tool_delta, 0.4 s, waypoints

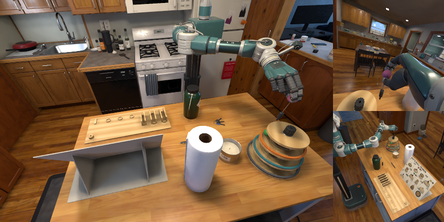R 415 308 423, 27 78 -56, -28 -50 -82, 21, tips 15 28 124, 23 63 125, 7 64 125, -10 43 56, -22 42 51. Base. Camera 667, -2 64 77, 100 4 0

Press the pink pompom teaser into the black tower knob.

R551478528498506493485t502519494i498490497m500491496r500500500l500500500 B500500500
